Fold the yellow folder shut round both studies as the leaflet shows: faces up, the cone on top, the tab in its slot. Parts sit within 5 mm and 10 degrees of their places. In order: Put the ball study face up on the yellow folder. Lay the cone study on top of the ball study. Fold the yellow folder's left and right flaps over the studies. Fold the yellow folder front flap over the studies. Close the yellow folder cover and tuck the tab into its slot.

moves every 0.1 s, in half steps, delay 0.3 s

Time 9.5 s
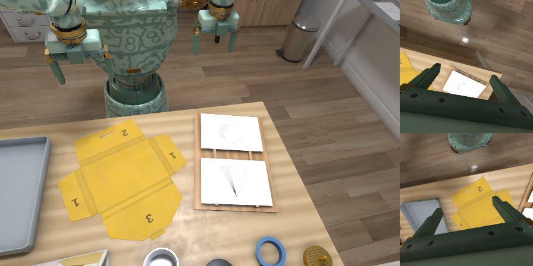C554 R435620376501600500597499526110e363569382 L521623423500600500597500526110e575573471

hold
B501500501
B505501505
R500500500 L500500500 B509502510
B513502514
B517503518
B520503521
B522504524
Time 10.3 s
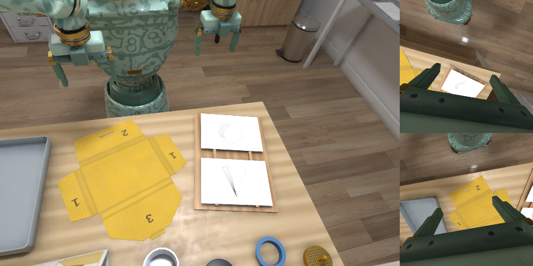C554 R438620374501600500596499528110e365569379 L523623422500600500596500528110e576573471

B523504525
B523504525
B523504524
B521504522
B517503519
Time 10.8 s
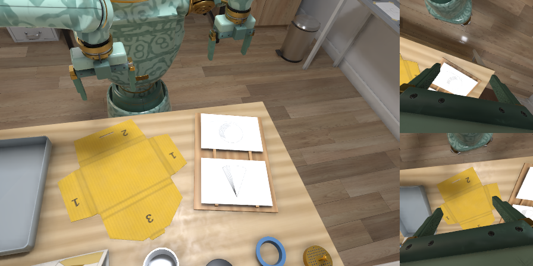C554 R453620365501600501594499535110e379569365 L533623420499600500593500535110e582573473

B513502514
B510502510
R498498502
hold
hold
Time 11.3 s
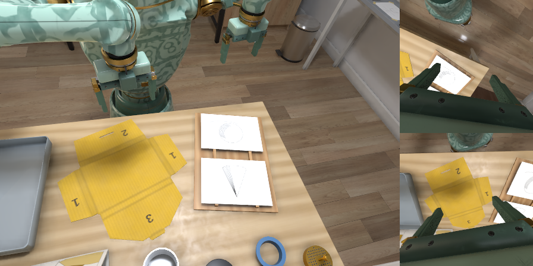C554 R466620358501600501591499542110e393569352 L542623418499600500591500542110e587574474

hold
hold
hold
hold
hold
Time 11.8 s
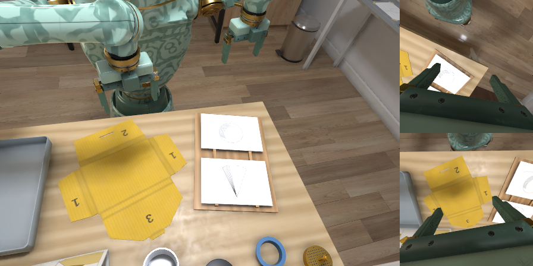C554 R467620357501600501591499542110e394569351 L543623418499600500591500542110e588573475

hold
R502500504502502498500
R505500508504506496500
R509502515508510495500e500500500
R513502519513514493500
R516502525515518491500e498502500
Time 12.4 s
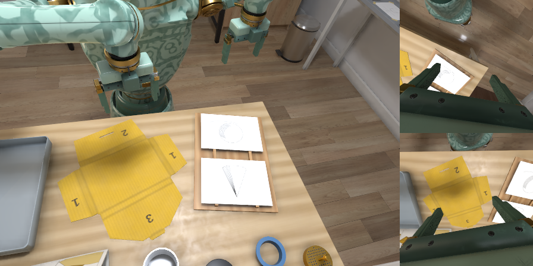C554 R467620358501600501591499542110e394569350 L543623418499600500591500542110e588573475

R522502530519524489500e498502500
R526500536525528490500e500504498
R529494540529534488500e496506498
R533490544533538488500e496506498
R539486549539544489500e492512495
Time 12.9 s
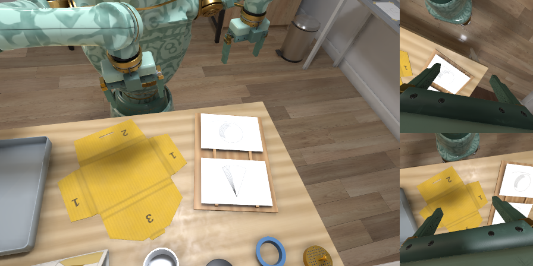C554 R471620363509599512595488527110e394570350 L543623418499600500591500542110e588574475

R543480551545548489500e494512496
R547472551553554492500e494512496
R551462548559560494500e494508498
R555454544566564497500e492510497
R558446536574566501500e494514496
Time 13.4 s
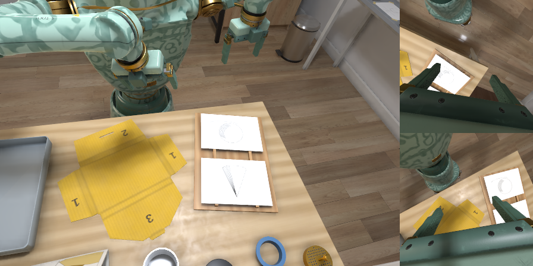C554 R480618374526590536596477486110e394571349 L543623418499600500591500542110e588574475

R560436524582570506500e490520493
R561430512588570510500e494514496
R560426496595572515500
R560426476603572519500
R557432456609572522500
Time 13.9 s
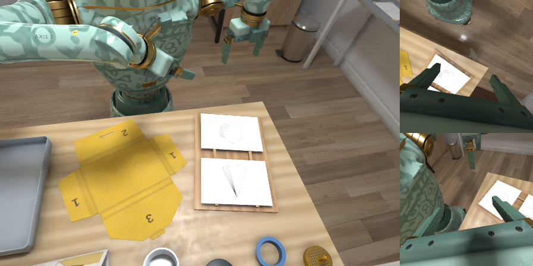C554 R495605384554560559570505429110e392574349 L543623418499600500591500542110e588573475

R552440437615570524500
R548452421621568524500
R540468409625568525500
R539488404624564527500
R540506413624558527500
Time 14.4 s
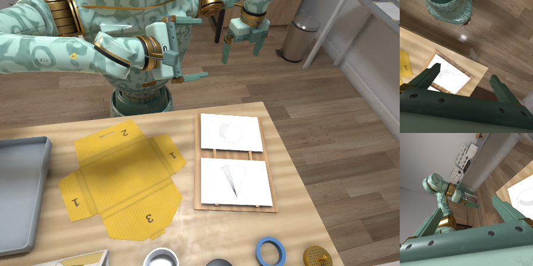C554 R510588376585519550514582444110e391577347 L543623418499600500591500542110e588573475

R551526435624554527500
R563544462622550531500
R569560487618548532500e580486498
R562574500612550534500e586484502
R544584505606556535500e578486505
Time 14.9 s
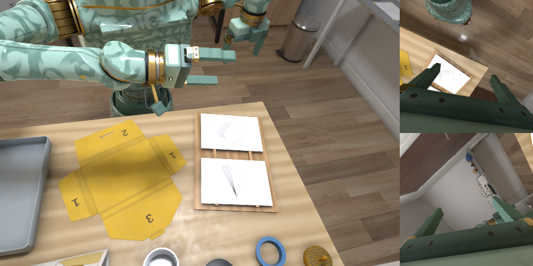C554 R521586354599508510488584552110e395579346 L543623418500600500591500542110e588573475

R526594508598560539500e574488509
R509592515588560538500e569488513
R494594528577560539500e565490515
R482590535567562539500e557494514
R471584540559560540500e555494516
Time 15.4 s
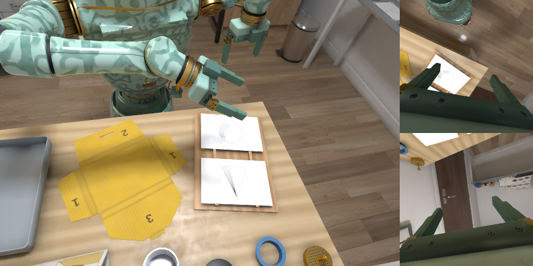C554 R535606353590541486515500599110e414576347 L543623418500600500591500542110e588574475

R463576546551558540500e553494518
R459566547543554539500e551494520
R456554549536550537500e547496519
R454546549528546536500e543502517
R455538545522542534500e539500517
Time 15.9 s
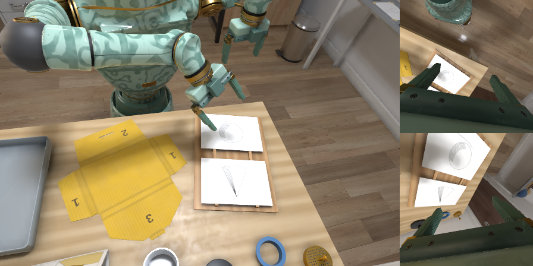C554 R530630362559578480569463562110e429575351 L543623418500600500591500542110e588574475

R459530543518536531500e533498516
R463522538512532527500e527500514
R466514534508526525500e525504512
R470512530507522521500e521500512
R476508524505518516500e515500509
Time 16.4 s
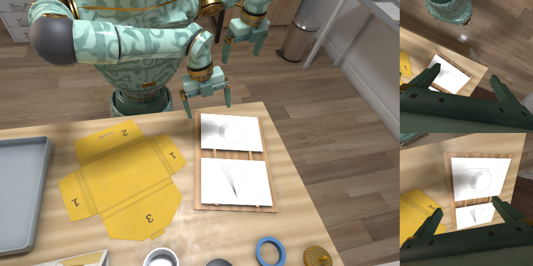C554 R519641374525596485596478520110e439574355 L543623418500600500591500542110e588574475

R483504515503512512500e512500507
R489502511501508508500e506498504
R493502508e506498504
Re500500500
hold
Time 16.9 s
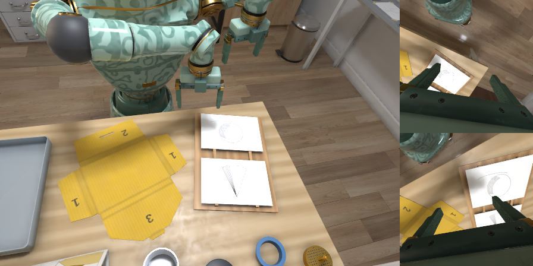C554 R512644381506599487600494500110e444575358 L543623418499600500591500542110e588573475

hold
R498508500500500500484 L531504464498508500484e509520483
R498516500500500500465 L561510426496514500465e512530465
R500524500 L577522407496518500500
R500526500502500500477 L575530409494520500478
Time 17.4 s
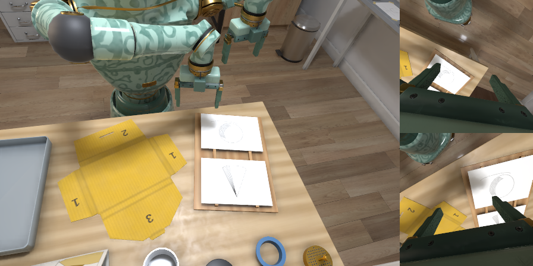C554 R511645382504599488600496499110e445575358 L543623418499600500591500542110e588574475

R498526502 L570542415492522499500
R500528500500500500476 L566556420490524497477
R500532502 L557574428490526497500
R500534502500500500481 L548588441490526499481
R498532502 L535598456490524499500
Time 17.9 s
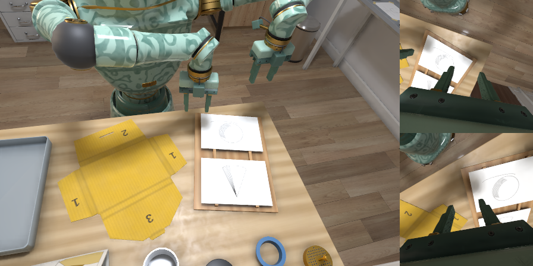C554 R511650382503599488600496498054e446578357 L560629396498600497596503527053e591581464

R498530500500500500489 L522598471492522497489
R498526502 L511588485492520497500
R500520502 L505570492494514500500
R500510502 L502542498496508500500
hold
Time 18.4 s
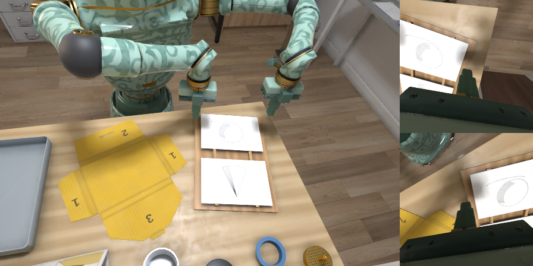C554 R511659382503599488600497498000e447583356 L571652382497600491600504506000e592595458

hold
hold
hold
hold
R505526482 L497522482
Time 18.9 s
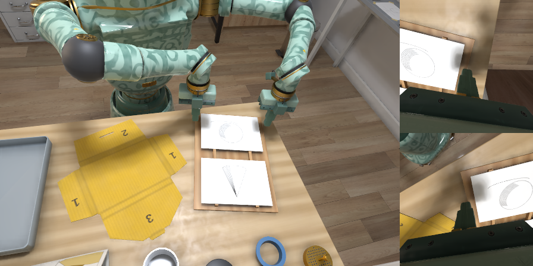C554 R511662382503599488600497498000e448585356 L572662381496599488600503499000e593600458

R510550467 L496542468
R508548468 L496542470
R505526482 L495524484
R508508495 L490508495
R514500499 L484502501
R516498501 L484500501
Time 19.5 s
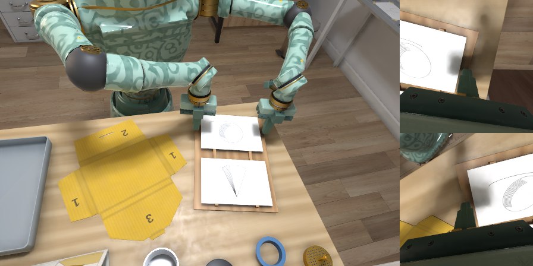C554 R512670377503599489600497498000e448591355 L571669376496599489600504499000e592602452

R512496499 L484496501
R501484490498494498500 L476486502500494502500e498486496
R487472479498486496500e471494482 L464474501500488504500e497478492
R464464465500482496500 L440466494500484504500
R443468454500482496500 L417468484500484504500
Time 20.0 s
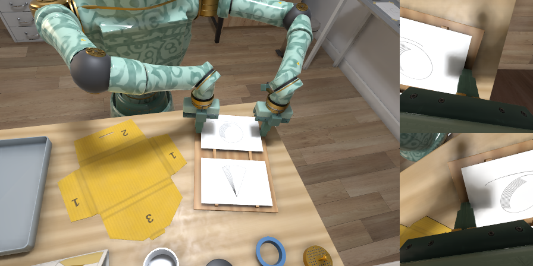C554 R514671376502599488600498498000e450592356 L570669376498599488600502499000e591603451

R430472447500484496500 L401474475498484504500
R422478446500484496500 L394480471498486506500
R420482446502484496500 L390484466498486506500
R418486446502486496500 L388488466500488506500
R418490446502486498500 L388490466498488506500
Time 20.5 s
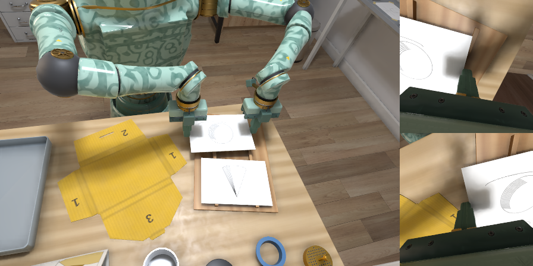C554 R502664366503599488599498512000e435589348 L556663373501599488599501513000e589597444

R417490448500486498500 L386490464498488506500
R417492448500488496500 L386492464498488506500
R417494448502488496500 L384496464498488506500
R417498448502486496500 L384498464498488506500
R417498450502486496500 L384498464497488508500
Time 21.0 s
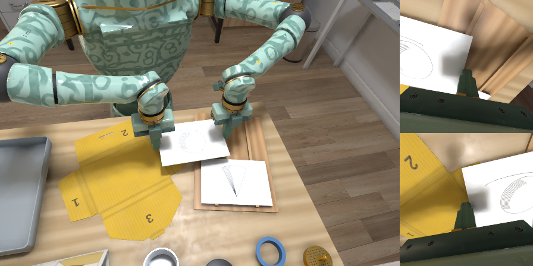C554 R478662351505599488597498525000e407590343 L532660365502599488597501526000e578592425

R419500448500486496500 L382498464495488508500
R419502448500484496500 L382500464496488506500
R421504448502482496500 L382504466496486506500
R427508449502482496500 L384506468496482506500
R445512456502478496500 L399510477496480506500
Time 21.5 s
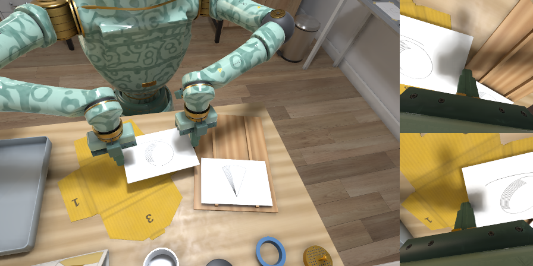C554 R454662335506599489594498535000e379595347 L506661356504599489593501537000e558589407

R464514465502478498500 L417512488495480508500
R489508483502484496500 L446508494495488508500
R506502500 L472500496496496506500
hold
hold
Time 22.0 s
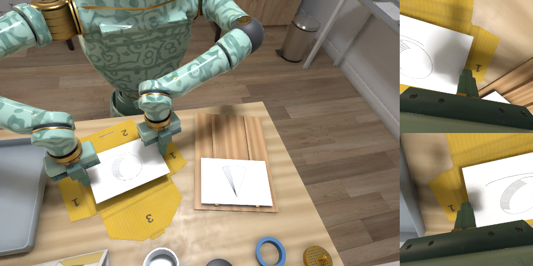C554 R434665321507599490586499550000e364600354 L483664350506599490586500552000e537590397

hold
R517520515504496496500 L488524501496498506500
R521542517504494496500 L487548507496496506500
R519540515 L486544505498496506500
R515520513 L486520501
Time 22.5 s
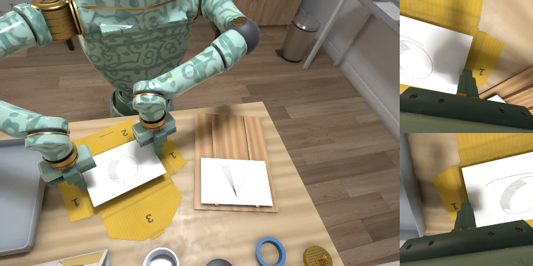C554 R433666320508599490585499552000e364601354 L481664350506599489585501553000e535590396

R511504511 L490504499
R509500509 L494498502
R504498504 L498496502
R498496502 L502494504
R494484500 L506484504
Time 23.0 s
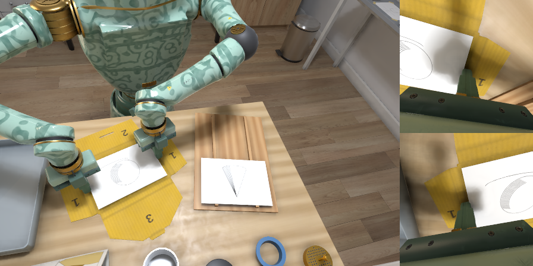C554 R434673320507599490584499554000e365603353 L481673352506599489583501555000e535595396

R498472500500502498500 L514474503498502502500
R530456506498514498500 L544456495498514500500
R567446515498524498500 L581446488496526500500
R599450521498528500500 L614454482496528500500
R610466526498524500500 L630470479498524500500
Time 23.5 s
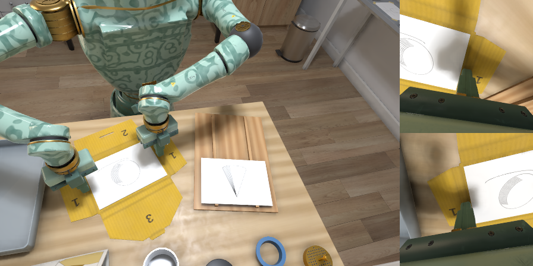C554 R434670320509599492584497554000e363603354 L482670353504599488584504555000e538593397

R616478526498520500500 L634482475498520500500
R616484526496518500500 L636486475498518498500
R616488528496518498500 L636490477498518498500
R618492528498518498500 L638494478498518498500
R618494526498518498500 L638498478498518498500
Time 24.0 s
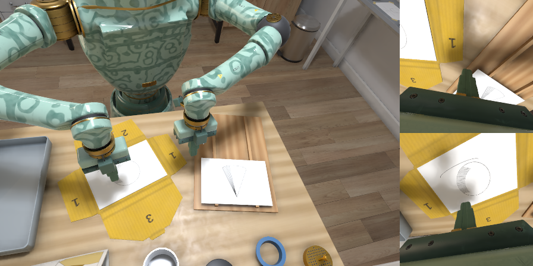C554 R458660325508599488594497535000e383596345 L511660347500599484593506535000e560592408

R618496526498518498500 L636502477498518498500
R616500526496520498500 L632502477498520500500
R608502526496522498500 L624506479498522500500
R589508520496524498500 L602510481496526498500
R567510515496526496500 L575512485494526498500
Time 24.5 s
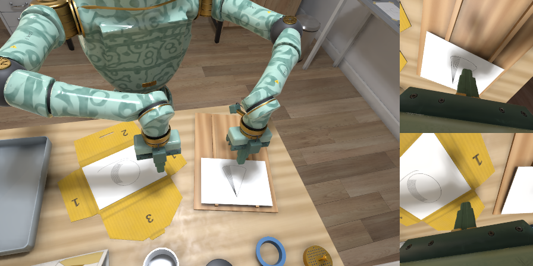C554 R489658332505599485598498519000e414592343 L546659340498598482598506519000e573598418

R536508506 L539508491496516498500
R512502503498506498500 L512502497
hold
hold
hold
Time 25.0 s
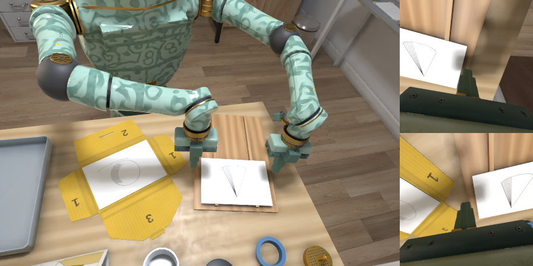C554 R510660337503598481600497499000e437592348 L571662336494598480600506499000e575605420

hold
hold
L498496500500502500500
hold
hold
hold
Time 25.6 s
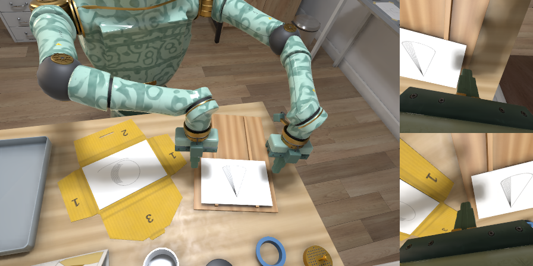C554 R510660337503598481600496499000e437592348 L570661336495598480600505499000e575604420

R508534478 L501522482500498498500
R513564459500502500500 L504544464502498496500
R511562463 L502544466
R507530480 L497524482
R510508497 L490508497
R514500501 L484502501
